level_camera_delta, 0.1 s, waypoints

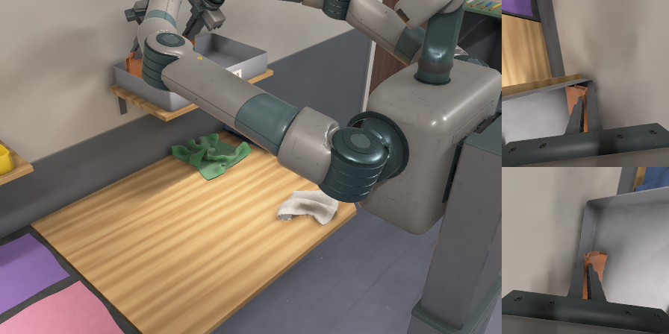R -202 541 1563, -48 76 44, 56 65 -52, 8. L -340 543 1414, -48 76 44, -55 -65 52, 7. Base. Camera 1015, 0 56 83, 100 0 0

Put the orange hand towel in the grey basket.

R515522488501500501499 L515522488498500498499 B499500500
